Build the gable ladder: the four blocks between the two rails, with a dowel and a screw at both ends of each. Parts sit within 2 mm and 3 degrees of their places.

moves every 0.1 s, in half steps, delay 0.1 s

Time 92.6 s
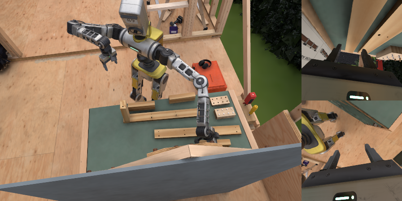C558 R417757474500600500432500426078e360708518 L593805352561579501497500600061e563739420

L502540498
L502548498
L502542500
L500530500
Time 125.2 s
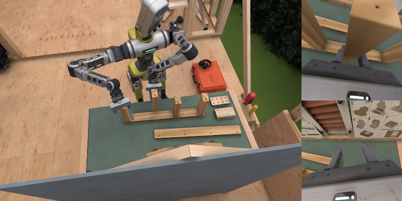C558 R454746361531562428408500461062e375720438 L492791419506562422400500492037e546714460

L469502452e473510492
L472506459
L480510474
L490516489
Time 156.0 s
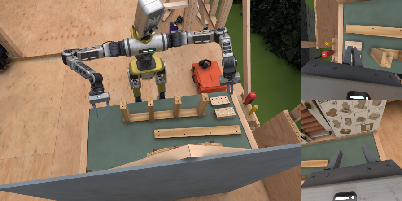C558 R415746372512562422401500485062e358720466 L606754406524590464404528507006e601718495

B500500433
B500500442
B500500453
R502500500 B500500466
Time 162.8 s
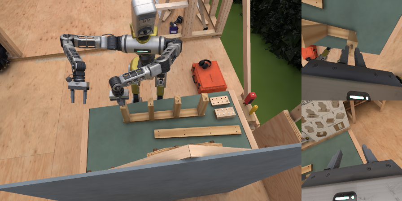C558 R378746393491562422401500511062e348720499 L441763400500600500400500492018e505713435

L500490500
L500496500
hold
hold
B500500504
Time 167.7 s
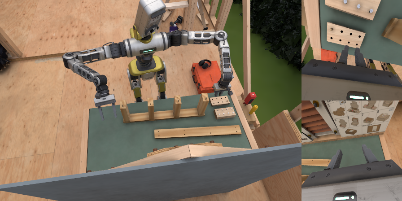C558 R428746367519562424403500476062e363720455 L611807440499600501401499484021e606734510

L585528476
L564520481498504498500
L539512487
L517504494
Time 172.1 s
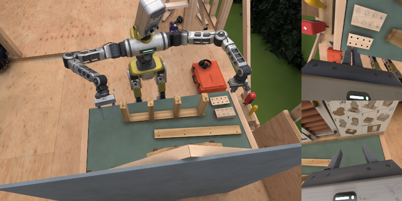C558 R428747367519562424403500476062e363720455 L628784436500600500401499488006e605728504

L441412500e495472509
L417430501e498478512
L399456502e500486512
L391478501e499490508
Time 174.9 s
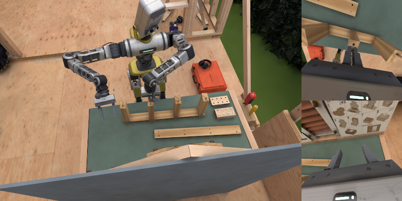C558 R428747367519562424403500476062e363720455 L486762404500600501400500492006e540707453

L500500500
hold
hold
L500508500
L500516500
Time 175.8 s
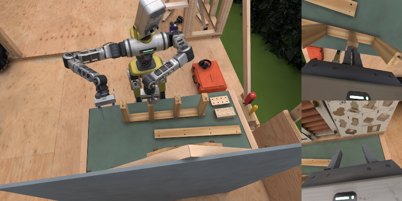C558 R428747367519562424403500476062e363720455 L486767404500600500400500492006e540709452

hold
hold
hold
L500506502500500500512
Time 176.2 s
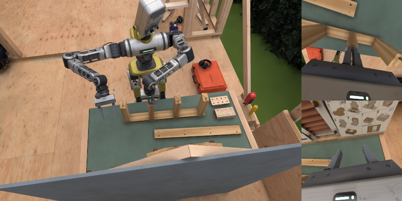C558 R428747367519562424403500476062e363720455 L486768404500600500400500492006e540710451

hold
hold
hold
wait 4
L500496500
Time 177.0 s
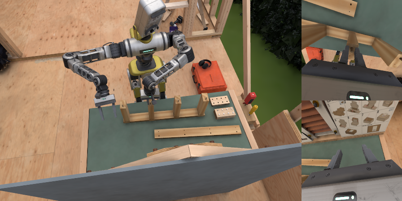C558 R428746367519562424403500476062e363720455 L486769404500600500400500492018e540711451

L500490500
L500480500
L500468502
L500466500
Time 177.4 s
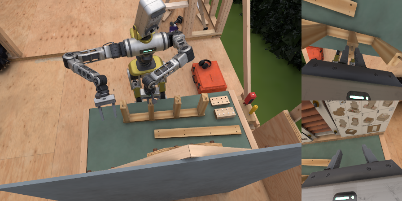C558 R428746367519562424403500476062e363720455 L486766404500600500400500492018e540710452

L500472500
L500486500e495488505
L500494500
hold
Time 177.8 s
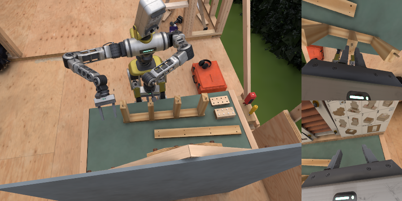C558 R428747367519562424403500476062e363720455 L486761404500600500400500492018e539707453

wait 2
B500500502
B500500508
B500500517
B500500528
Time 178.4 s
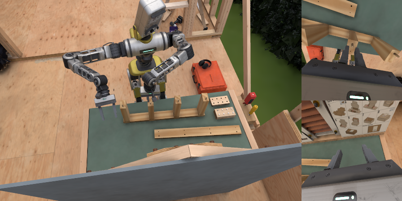C558 R430747366520562424403500475062e365720453 L487761404500600500400500490018e541707454

R502500500 B500500537
R504500499 L502500500 B500500545
B500500553
L502500502 B500500561
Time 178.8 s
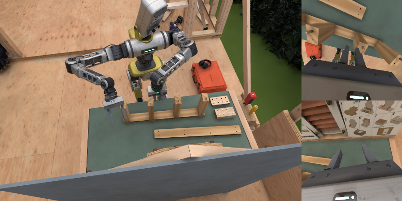C558 R446747363527562426406500465062e371720443 L498761406500600500402500481018e546707460

B500500567
R502500500 B500500572
L500500500 B500500576
B500500580
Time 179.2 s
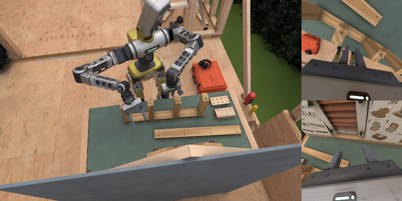C558 R477747360541562433415500448062e388720424 L520761413500600499407500462018e556707475

B500500582
B500500583
B500500582
B500500581
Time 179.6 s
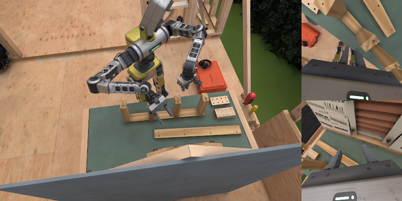C558 R515747364555562445430500429062e413720406 L544761426500600499419500441018e564707496

B500500579
B500500576
B500500572
L500500500 B500500566
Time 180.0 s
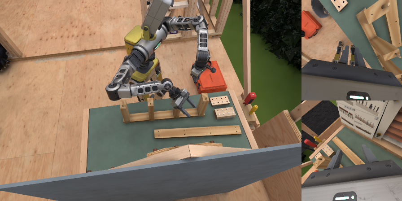C558 R550747378567562459448500415062e442720394 L564761445500600499435500424018e567707517

B500500559
B500500552
B500500544
R498500498 B500500535
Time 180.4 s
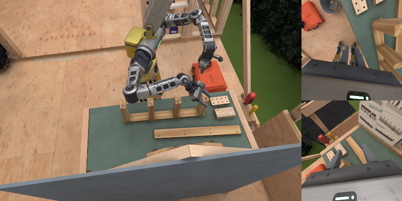C558 R574747394573562472464500407062e464720390 L576761462500600499450500413018e566707534

L498500498 B500500526
B500500517
R498500498
L500500498
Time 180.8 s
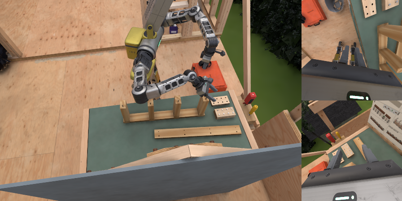C558 R584747402575562478472500404062e475720390 L580761470500600500457500410018e564707541

hold
hold
hold
R501510494501498504524
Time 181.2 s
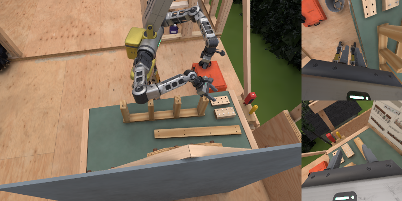C558 R584747402575562478472500404062e475720390 L580761470500600500457500410018e564707541

R502522484501498508500
R504544469502496516500
R504564459503492524500
R505578451504490530500
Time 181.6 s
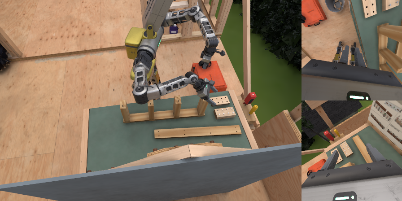C558 R584751399572567480474499403086e476721390 L580761470500600500457500409018e564707541

R502586445502488532500
R494590446503488534500
R485590452505490534500
R478590459505490536500
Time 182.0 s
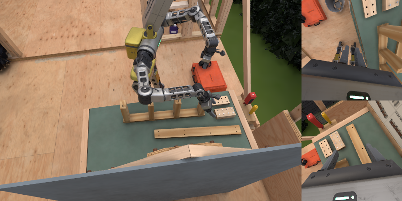C558 R584769388556582487483497402086e482722390 L580761470500600500458500409018e564707541

R471590464503488534500
R463590469503488534500e528530500
R454590474503488534500
R445588481503490536500
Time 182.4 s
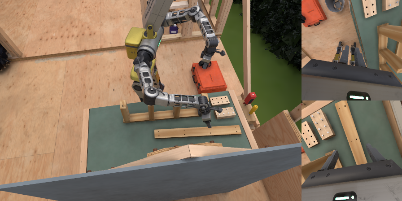C558 R578788380534594494492497400086e488727390 L580761470500600500458500409018e564707541

R440586486503490534500
R440580490504490532500
R446568491504492528500
R461548493503494520500
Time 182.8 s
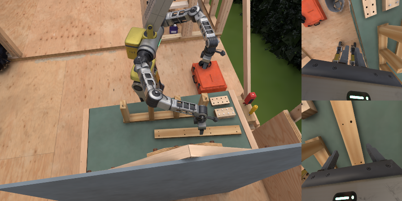C558 R566807376510599499500499400086e492732390 L580761470500600500458500409018e564707541

R475530497502496512500
R488514500
hold
hold
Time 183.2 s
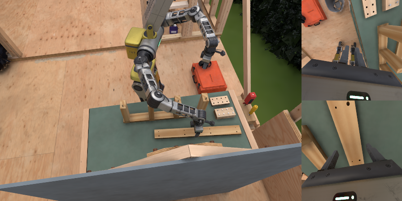C558 R560814376500600500504500400086e494735390 L580761470500600500458500409018e564707541

hold
R502508498
R502520498
R502534500
R502542500498498500500
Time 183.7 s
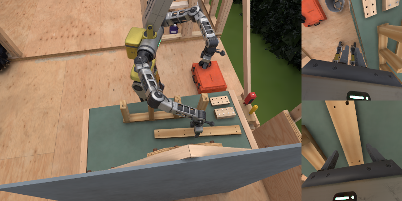C558 R560817375500600500503500400086e495736391 L580761470500600500458500409018e564707541

R500538500
R500526500500500500500
R500514500
hold
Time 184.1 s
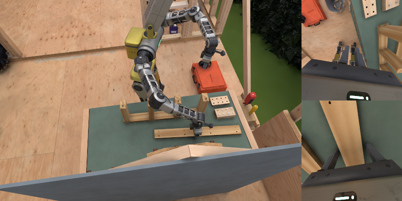C558 R560824375500600500504500400086e497739391 L580761470500600500458500409018e564707541

hold
R500498500500500500462
hold
hold
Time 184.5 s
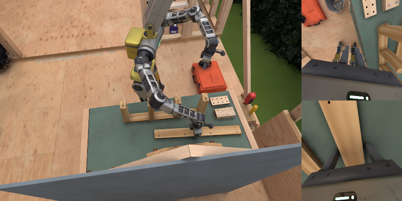C558 R560824375500600500504500400068e497739391 L580761470500600500458500409018e564707541

hold
hold
hold
R500486500
R500472500500498500500
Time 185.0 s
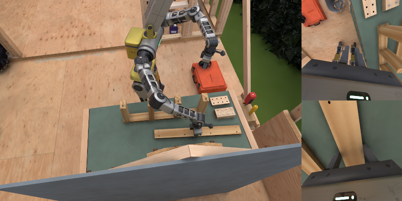C558 R560824375500600500504500400063e497739391 L580761470500600500458500409018e564707541

R502454500500494498500
R500440500500488498500
R500434500500478500500
R500436500500470500500
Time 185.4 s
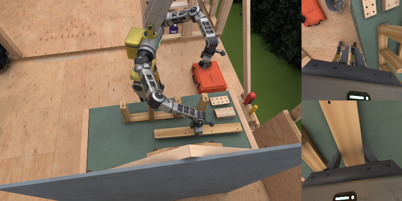C558 R560814375500600500511500401063e493735390 L580761470500600500458500409018e564707541

R502438502500466498500
R500440502500470498500
R500454500500478500500
R500472500500486500500
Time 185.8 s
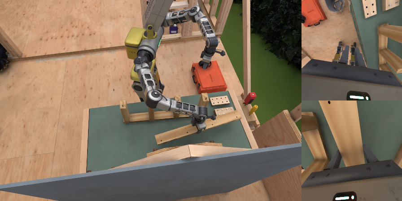C558 R560802375500600500534499406063e491732390 L580761470500600500458500409018e564707541

R502486500
hold
hold
hold
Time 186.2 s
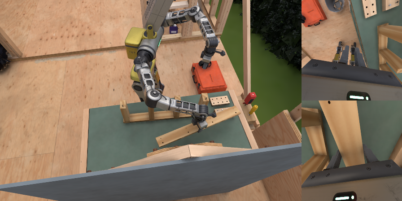C558 R560799375500600500538500407063e491732390 L580761470500600500458500409018e564707541

B500500497
B500500488
B500500476
R496498499 L498500498 B500500463
B500500451
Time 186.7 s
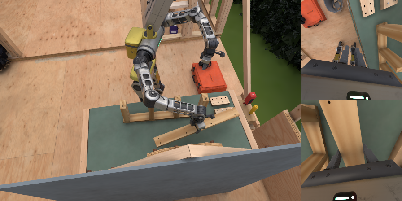C558 R556799372500600499534499406063e486732389 L579761467500600500454500411018e565707538

L498500498 B500500441
R498498500 B500500433
B500500428
B500500424
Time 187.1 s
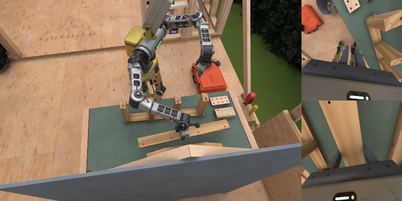C558 R530800361500600500518500402063e464732389 L568761450500600500440500420018e567707523

L498498500 B500500422
B500500422
B500500425
R500496500 B500500430
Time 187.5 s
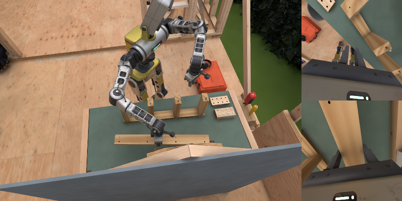C558 R487800353500600500493500400063e428732398 L547761429500600500422500438018e564707497

B500500438
B500500447
L502500502 B500500458
R502498500 B500500470
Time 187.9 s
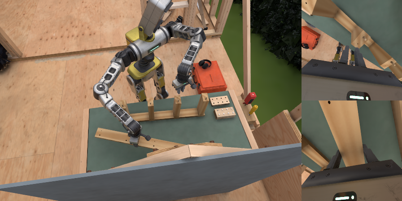C558 R461800353500600500477500403063e413732405 L532761418500600500413500451018e560707485

R504498499 B500500482
hold
R504496501 L504500501
hold
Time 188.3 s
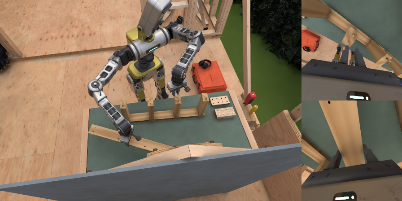C558 R451800354500600500471500404063e406732409 L526761415500600500410500456018e558707480

hold
R500498500 L498500500
hold
hold
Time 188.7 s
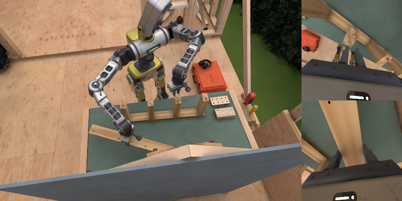C558 R451800354500600500471500404063e406732409 L527761415500600500410500456018e559707480

hold
R508490503499500494500 L502496498496502499532
R519482503498500488500 L501490494492504497500
R535468507495500480500 L502478488485508494500
R548458509494500473500 L505470481479512491500
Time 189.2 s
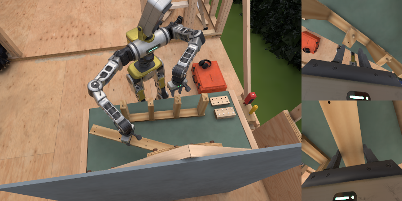C558 R453798354504600499471500404063e405732410 L527760415501600497409499458050e559706481

R560448512493498465500 L507464475472514488500
R566444513493498463500 L506460473470516488500
R569442515491500463500 L506458471470518488500
R567440515493500463500 L506458471470518486500
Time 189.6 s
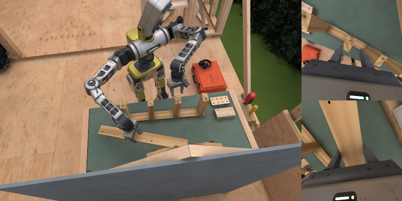C558 R465788356527596494472502404063e401732412 L528753410507597478406500467050e560702484

R566440513492498461500 L506458473468516486500e505474523
R566440513492498461500 L504456473468516488500e507474523
R566440513492498461500 L506456471468516488500e509480523
R566438513493500463500 L506456471468516488500
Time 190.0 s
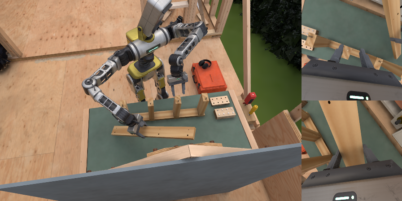C558 R480776359553584489473504404063e397732414 L529744404512589455402503479050e562697489

R565438515493500463500 L504456471468516488500
R565436515494498460500e500496500 L504454473468516490500
R563438515496496460500 L502454473467514493500
R562438513497498462500 L504454473467514493500
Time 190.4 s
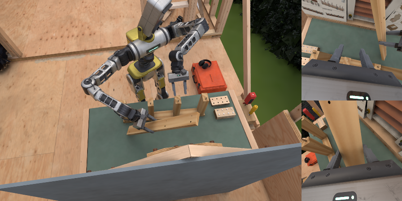C558 R494763362575565485475507403063e396733415 L530734397512575435401507490050e564694493

R563438515497498462500 L502454473467514493500
R563436515497498462500 L504452473467514493500
R561436516499496462500 L502452473467516493500e512498514
R561436516499496462500 L503452475465516493500
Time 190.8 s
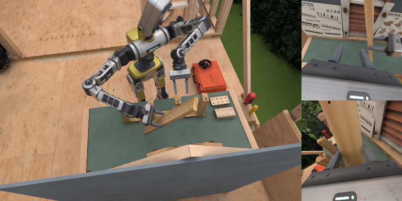C558 R507750365590541485479511403063e398734413 L530724391508556417401511498050e567693496

R561436516499496462500 L501450476465514493500
R559436518499496462500 L501452476467514495500
R559436516499496462500 L501456478469514494500
R557436516499498462500e546552481 L501462482473512496500
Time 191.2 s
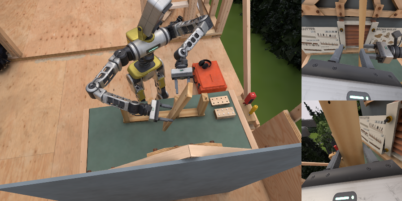C558 R520737368598513488486515402063e404738410 L531714386500533406402516505050e570694498

R553440515499498464500e552564483 L500472488479508497500e510512499
R546446514500496468500e553564489 L499482492486506498500
R532456510501498476500e547546491 L499490496
R519472507500500484500
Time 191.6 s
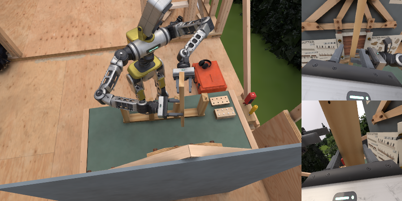C558 R533724372598485490493517402063e416752406 L531708383494518402403520510050e573697498

R508484503 L499500492
L497504480
L497508464
L498508454
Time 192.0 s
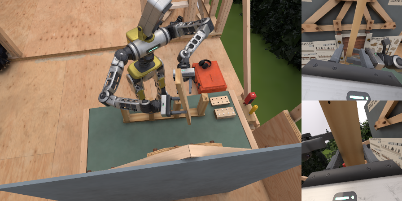C558 R534721372597480490493517402063e418754406 L531708381494517402403520510050e572698496

R500498500500498498500 L497508450
L495508452
L497508462
L498504474
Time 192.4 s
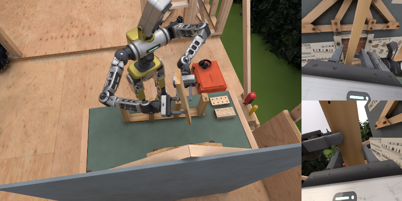C558 R534721372597480491494517402063e419755406 L530710371494518402403520510050e566701489

L500500488
hold
hold
L500500502500500500460
L500500500500500500460
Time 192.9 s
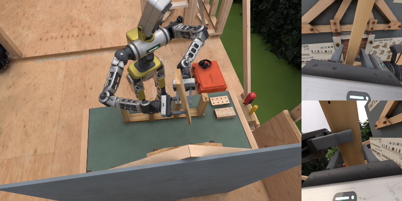C558 R535721372597480491494517402063e419755406 L530710367494517402403520510050e564702486

L500500500500500500460
L498500500500500500486
R500498502
hold
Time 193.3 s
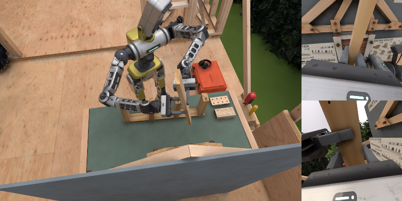C558 R534721372597480491494517402063e418755406 L530710367494517402403520509018e564702486

hold
R500498502500500500523
hold
R500500502
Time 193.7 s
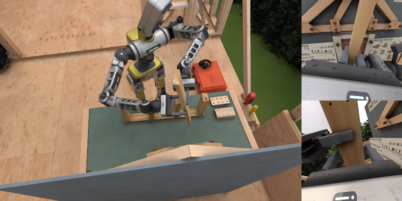C558 R534721372597479491494517402086e418755406 L530711367494518402403520510018e564702486

hold
hold
R498502500
R488504500
R474506502e479512509 L498498502
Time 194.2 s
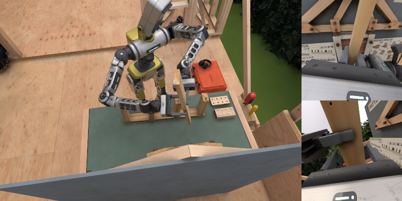C558 R534721372597480491494517402086e418755406 L530711367494518402403520509018e564702486

R450508505e462520517 L489498506499500496500
R430512502e447526526 L478498513499500490500
R417510485e450530529 L457496526498500482500e489480508
R412506466e463532527 L441498541497500476500e484470512
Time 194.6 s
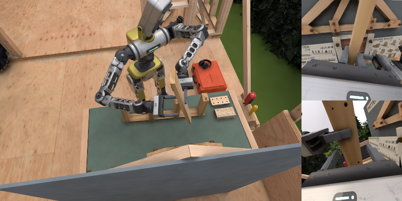C558 R522723372597480490494518402086e411758410 L527711369495517402404525509018e564701486

R412502450e477530521 L433498556496500468500
R413502442e486520514 L435498568497500464500
R422500444e493514509 L444496578497500464500
R431498451e499510506 L454496587497500464500
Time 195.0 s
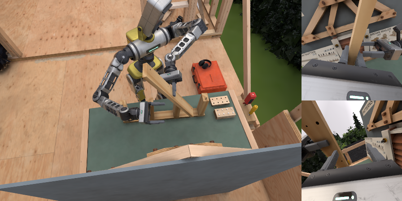C558 R504724362597480491494517402086e404764414 L513710381499516401412547508018e560694490

R453500466 L463498594495500464500
R471500480 L467500596495500464500
R486500490 L472506591497500464500
R495498497 L475514582497500464500e475462540
